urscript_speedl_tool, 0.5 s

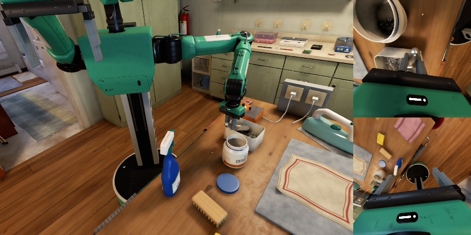R -219 98 369, 0 100 0, -100 0 -9, 110. L 230 579 756, 1 100 -1, -66 1 75, 20. Camera 699, -3 56 83, 100 6 0

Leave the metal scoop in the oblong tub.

speedl(in_tool([0.000, 0.000, 0.000, 0.00, 0.00, 0.00]), a=5) # right
rq_move(0) # right
speedl(in_tool([0.000, 0.000, 0.000, 0.00, 0.00, 0.00]), a=5) # left
rq_move(146) # left
